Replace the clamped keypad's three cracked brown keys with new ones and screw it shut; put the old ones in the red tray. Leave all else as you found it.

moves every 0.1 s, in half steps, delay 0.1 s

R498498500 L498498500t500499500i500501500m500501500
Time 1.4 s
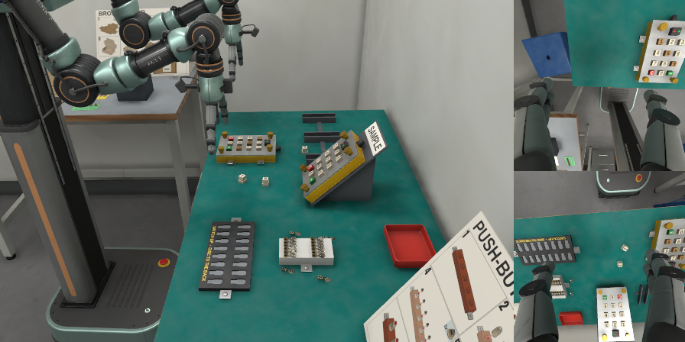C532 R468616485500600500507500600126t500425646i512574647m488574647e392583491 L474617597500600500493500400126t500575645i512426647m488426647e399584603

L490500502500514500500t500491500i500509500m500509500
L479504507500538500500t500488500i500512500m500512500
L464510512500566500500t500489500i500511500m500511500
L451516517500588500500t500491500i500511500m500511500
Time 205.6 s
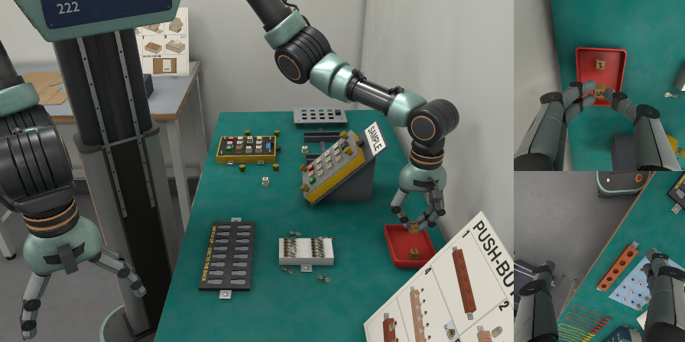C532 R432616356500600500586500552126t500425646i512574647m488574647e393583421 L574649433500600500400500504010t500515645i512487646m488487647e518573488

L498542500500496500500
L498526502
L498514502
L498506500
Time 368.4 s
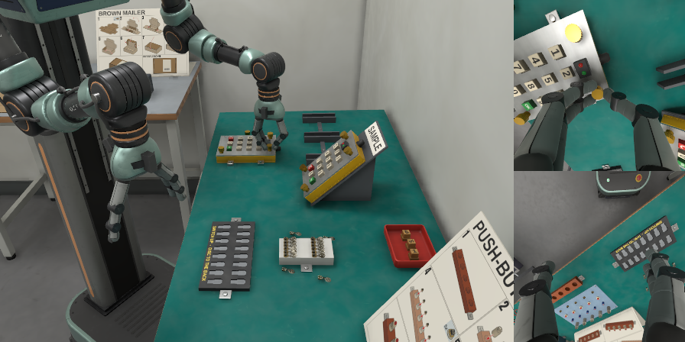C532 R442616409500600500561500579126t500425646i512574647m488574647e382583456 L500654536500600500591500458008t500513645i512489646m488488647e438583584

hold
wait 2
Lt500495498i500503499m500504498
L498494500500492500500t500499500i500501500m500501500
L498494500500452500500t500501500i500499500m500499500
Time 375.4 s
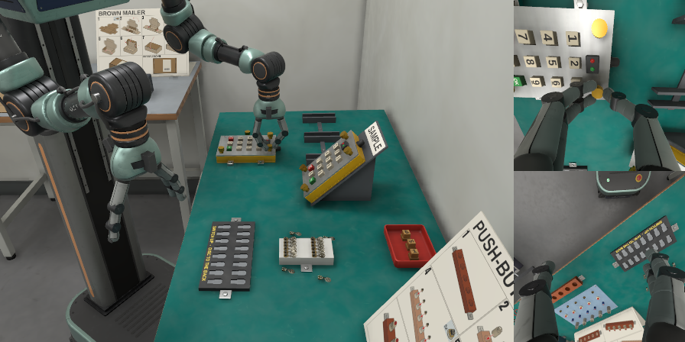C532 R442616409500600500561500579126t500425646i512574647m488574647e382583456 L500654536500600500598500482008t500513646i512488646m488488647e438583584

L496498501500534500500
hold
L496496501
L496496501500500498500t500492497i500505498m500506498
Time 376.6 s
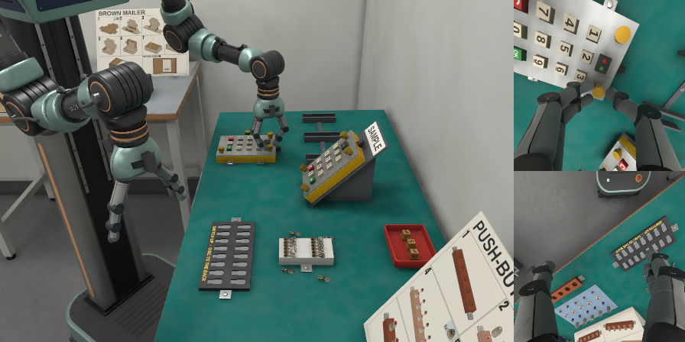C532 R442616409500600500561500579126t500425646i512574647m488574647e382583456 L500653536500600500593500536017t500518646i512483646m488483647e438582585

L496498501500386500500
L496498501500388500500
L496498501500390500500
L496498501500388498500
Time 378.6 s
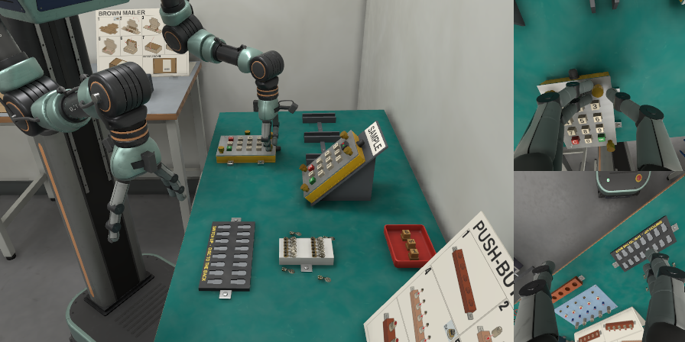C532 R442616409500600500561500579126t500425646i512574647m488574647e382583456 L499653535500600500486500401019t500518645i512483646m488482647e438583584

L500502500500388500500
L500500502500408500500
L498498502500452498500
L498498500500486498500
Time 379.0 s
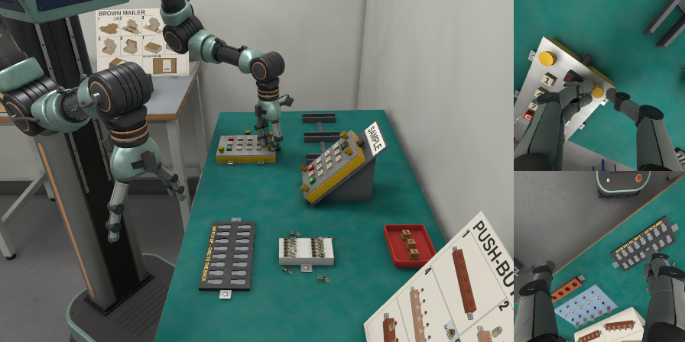C532 R442616409500600500561500579126t500425646i512574647m488574647e382583456 L500653535500600500554500416019t500518645i512483646m488482647e438583584

hold
hold
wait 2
L498500500
hold
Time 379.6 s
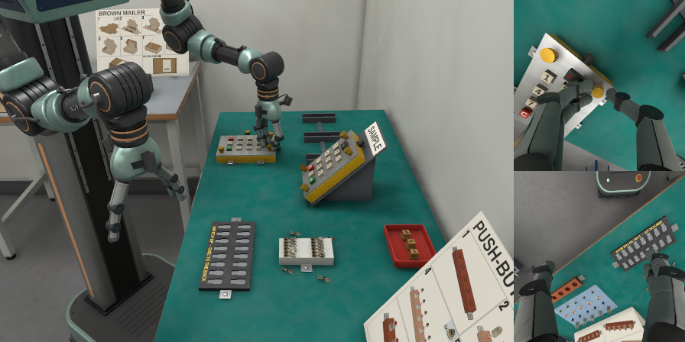C532 R442616409500600500561500579126t500425646i512574647m488574647e382583456 L500653535500600500556500417019t500518645i512483646m488482647e438583584

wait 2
Lt500496500i500505500m500506499
L498498500500502500500
Lt500496500
L498498500500502500500t500496500i500505500m500505500
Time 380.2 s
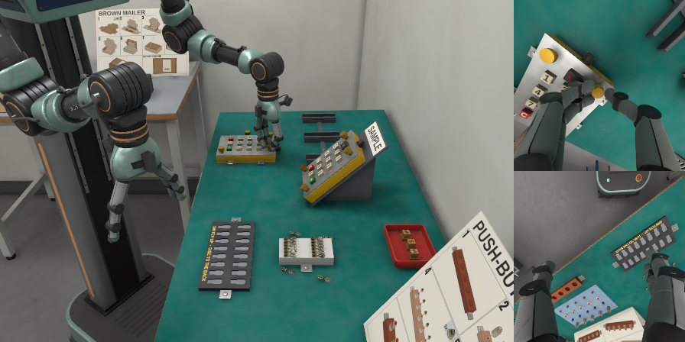C532 R442616409500600500561500579126t500425646i512574647m488574647e382583456 L500654535500600500555500417012t500515645i512486647m488486646e438583584

L498498500500506500500t500501500i500500499m500504500
L498498500500518500500t500499499i500502499m500501499
L498498498500556500500t500495498i500504498m500502498
L498498498500594500500t500492497i500506498m500503498
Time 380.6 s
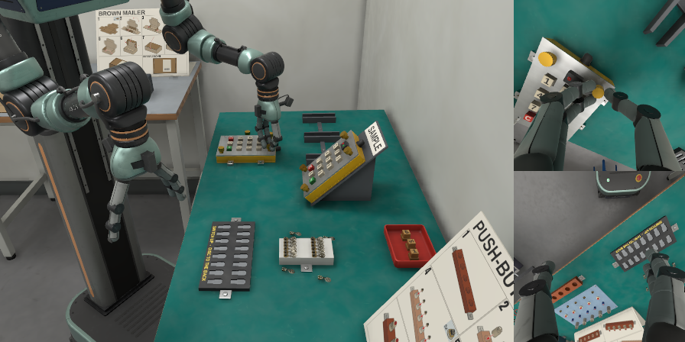C532 R442616409500600500561500579126t500425646i512574647m488574647e382583456 L500654535500600500545500411011t500515645i512487646m488488646e438583584

L498498498500612500500t500494498i500505498m500502499
L496498499500618500500i500506498m500503499
L496498501500618500500t500495498m500504499
L496498501500616500500t500494498i500507498
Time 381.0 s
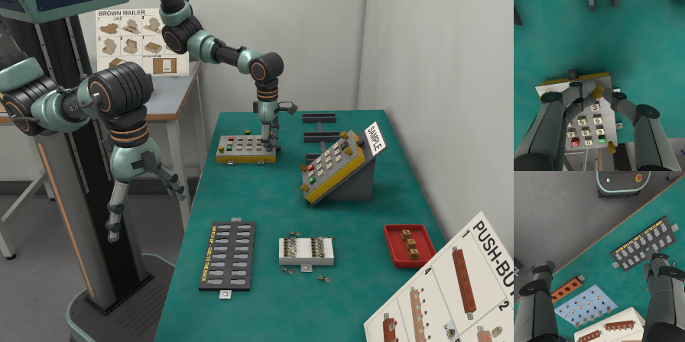C532 R442616409500600500561500579126t500425646i512574647m488574647e382583456 L499654535500600500465500406008t500513645i512487646m488488646e437583584

L496498501500618500500m500505498
L498498500500616500500
L498498500500620500500
L498498500500618500500
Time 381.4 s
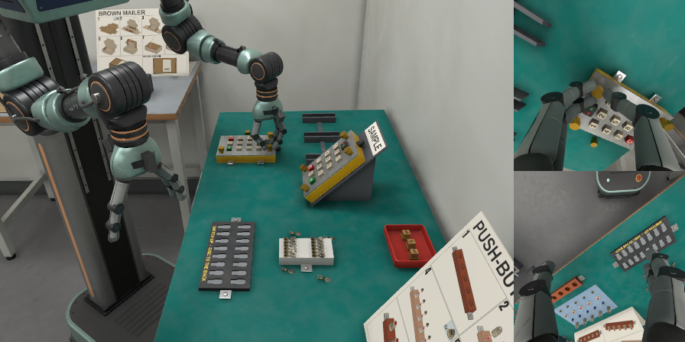C532 R442616409500600500561500579126t500425646i512574647m488574647e382583456 L499654536500600500406500467008t500513645i512488646m488489646e437583584

L498498500500616500500
L498498500500618500500
L498498500500618500500
L498498500500616500500
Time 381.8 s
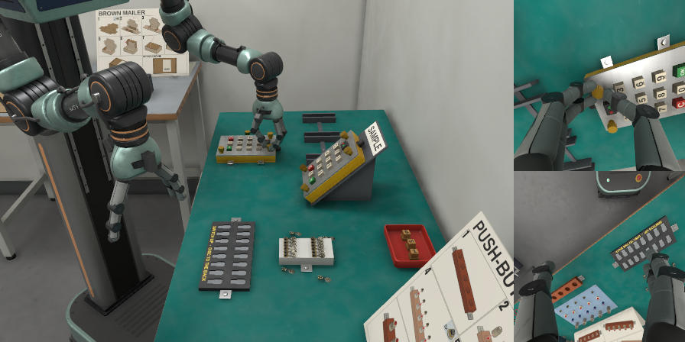C532 R442616409500600500561500579126t500425646i512574647m488574647e383583456 L499654536500600500414500551008t500513645i512488646m488489646e437583585

L498498500500618500500
L498498500500616500500
L498498500500616500500
L498498500502616500500
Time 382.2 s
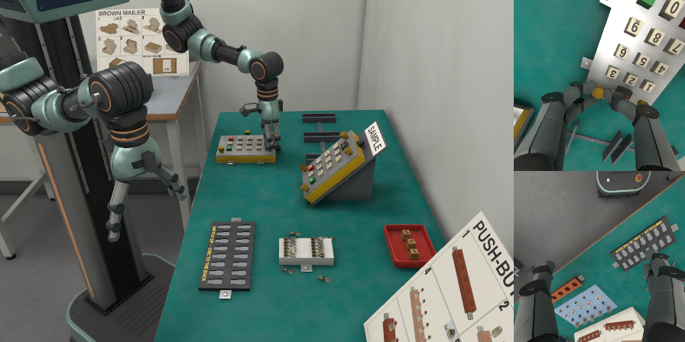C532 R442616409500600500561500579126t500425646i512574647m488574647e382583456 L499654536500600500484500599008t500514645i512488646m488489646e437582585

L498498500502618500500
L498498498500616500500
L498498498500618500500
L500498498500618500500
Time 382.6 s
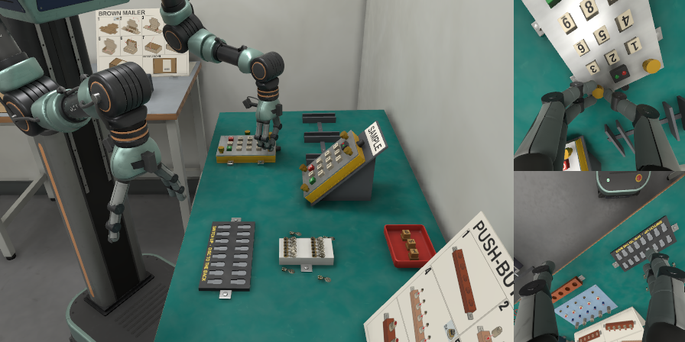C532 R442616409500600500561500579126t500425646i512574647m488574647e382583456 L500654536500600500566500575008t500514645i512488646m488489646e438582585

L498498498502616500500
L498498498502614500500
L498498498500614500500t500493497m500503499
L498498498500610500500
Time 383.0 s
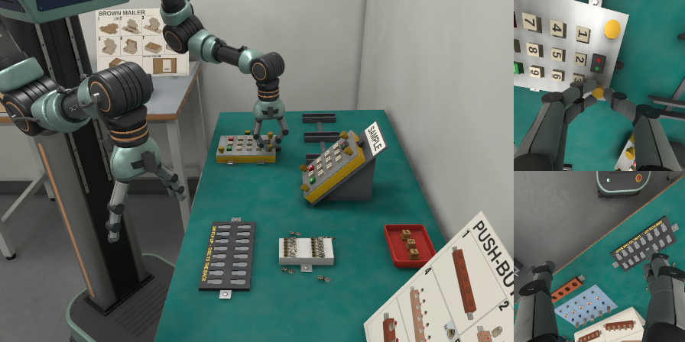C532 R442616409500600500561500579126t500425646i512574647m488574647e382583456 L500654536500600500600500499008t500514645i512488646m488489646e438583584

L498498500500570500500
L498496500500524500500
L498496500500504500500
hold
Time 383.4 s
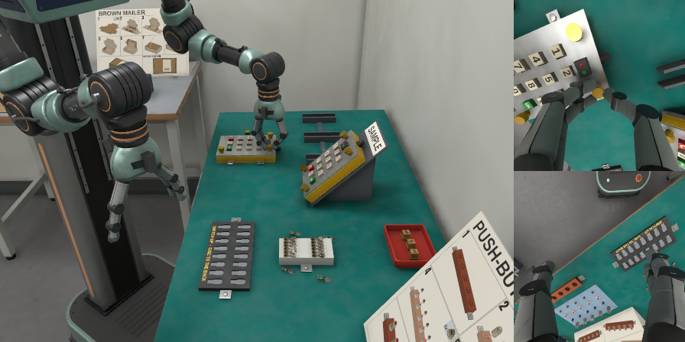C532 R442616409500600500561500579126t500425646i512574647m488574647e382583456 L500654536500600500591500458008t500513645i512488646m488489646e438583584

L498498500t500495498i500505498m500503499
Lt500498499i500502499m500501499
L498496500500492498500t500501500i500499500m500499500
L498496502500452500500t500502500i500498500m500498500
L498494502500410500500t500503500i500497500m500496500
L498494502500394500500i500497500
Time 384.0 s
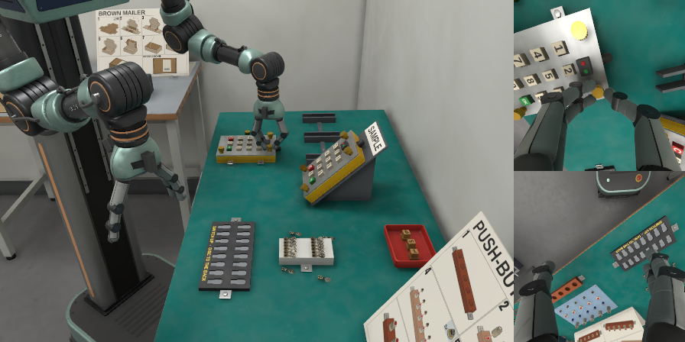C532 R442616409500600500561500579126t500425646i512574647m488574647e382583456 L500654536500600500596500473011t500515645i512487647m488488646e438583584

L497494503500388500500
L497496503500388500500t500501500i500498500m500498500
L496498501500388500500t500501500
L496498501500390500500m500498501
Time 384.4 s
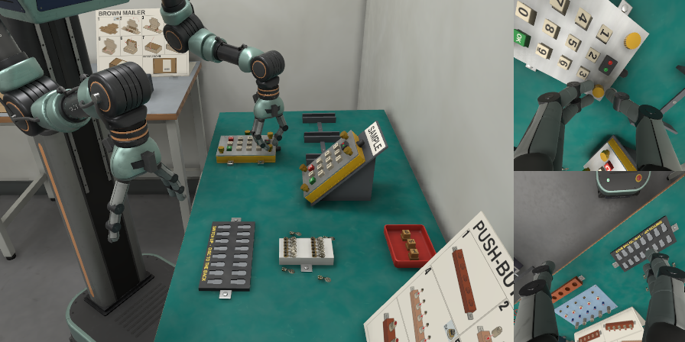C532 R442616409500600500561500579126t500425646i512574647m488574647e382583456 L500653536500600500585500552016t500517645i512484647m488485646e438582585

L496498501500388500500i500499500
L496498501500388500500t500501500
L496498501500388500500
L496498501500388498500
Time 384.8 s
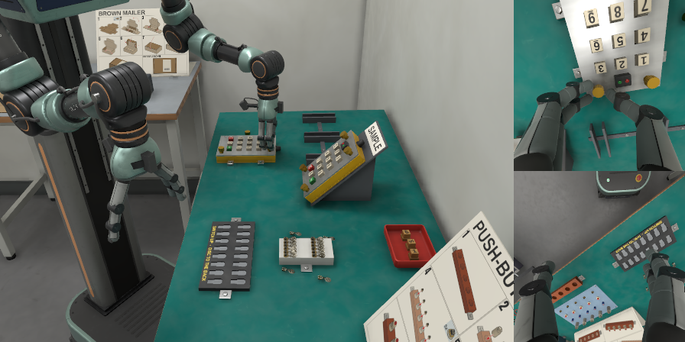C532 R442616409500600500561500579126t500425646i512574647m488574647e382583456 L499653536500600500518500598018t500518645i512483647m488483647e438582585

L496498499500388498500
L496498499500390500500
L498498498500388500500
L498498498500388500500
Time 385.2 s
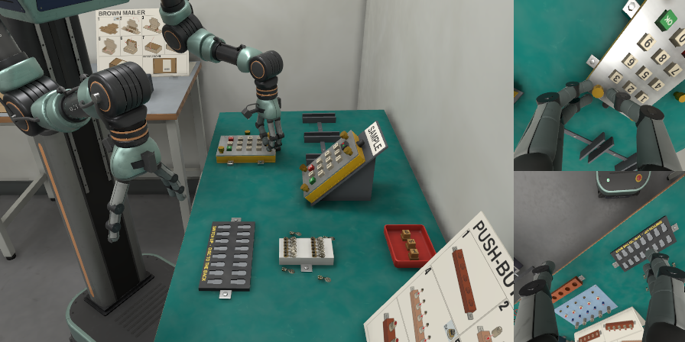C532 R442616409500600500561500579126t500425646i512574647m488574647e382583456 L499653536500600500432500573019t500519645i512483647m488483647e437582585

L498498498500388500500
L498498498500390500500
L498498498500386498500
L498498498500390498500
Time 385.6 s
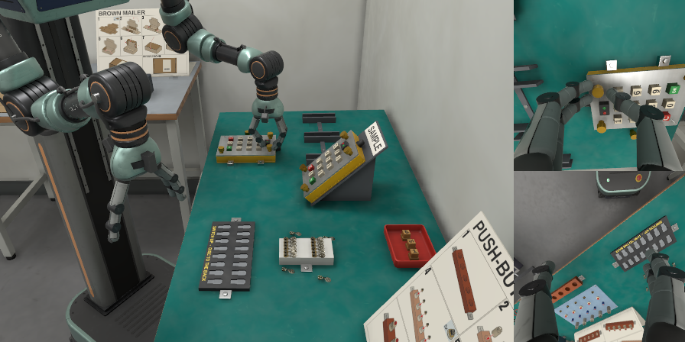C532 R442616409500600500561500579126t500425646i512574647m488574647e382583456 L499653536500600500400500508019t500519645i512483647m488483647e437583585

L498498498498390500500
L500498498498386500500
L502498500500388500500
L502498500500388500500
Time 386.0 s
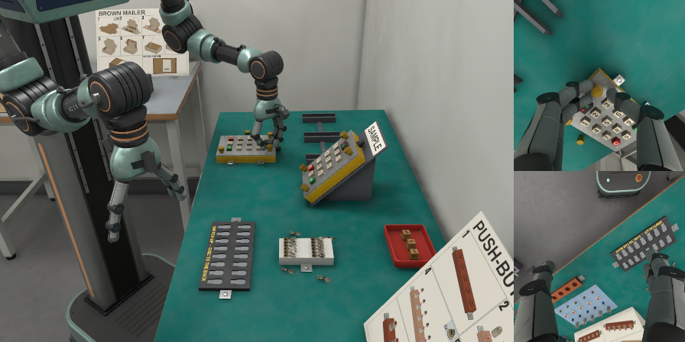C532 R442616409500600500561500579126t500425646i512574647m488574647e382583456 L499653535500600500428500431019t500519645i512483647m488483647e437583585

L500500500500388500500
L500500500500390500500
L500502500500390500500
L500502502500390500500
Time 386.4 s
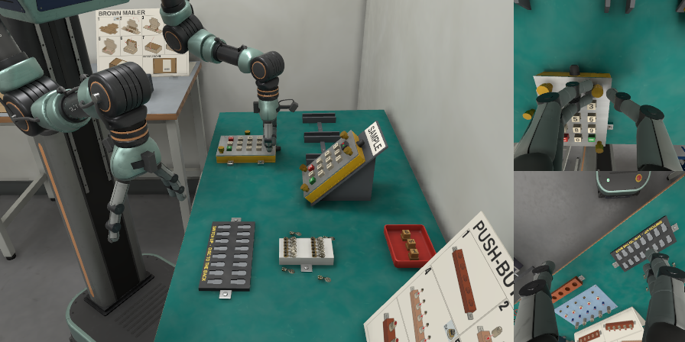C532 R442616409500600500561500579126t500425646i512574647m488574647e382583456 L500653535500600500503500400019t500519645i512483647m488483647e438583584

L498500502502420500500
L498498500502464500500
hold
L498498500
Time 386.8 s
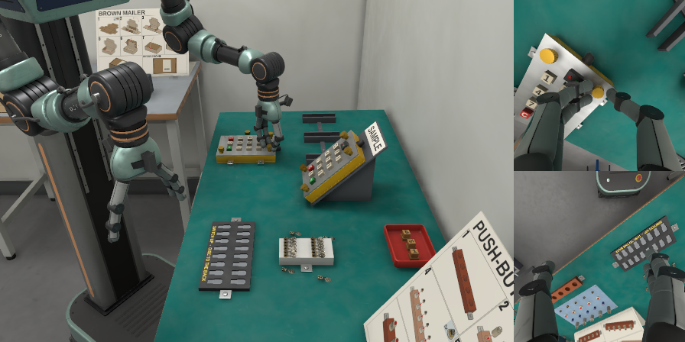C532 R442616409500600500561500579126t500425646i512574647m488574647e382583456 L500654535500600500556500417019t500519645i512483647m488483647e438583584

Lt500499500i500502500m500502500
Lt500496500i500505500m500505500
Lm500505500
L498498500500502500500t500496500i500505500m500506500
L498498500500504500500t500496500i500505500m500506500
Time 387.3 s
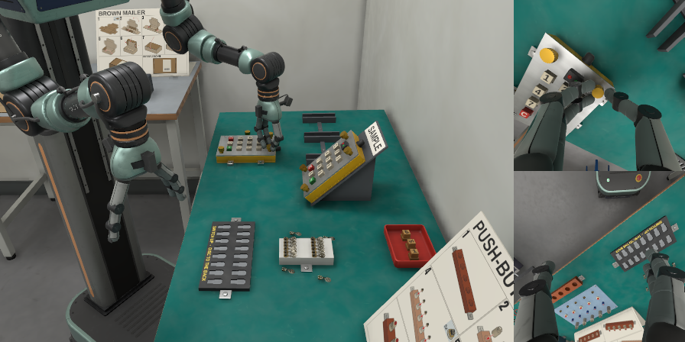C532 R442616409500600500561500579126t500425646i512574647m488574647e382583456 L500654535500600500556500417012t500515645i512486647m488486647e438583584

L500498500500506498500t500500501i500501500m500503500
L500498498500510498500t500497498i500503498m500503498
L498498498500542500500t500492497i500507497m500506497
L498498498500582500500t500489495i500509496m500509496
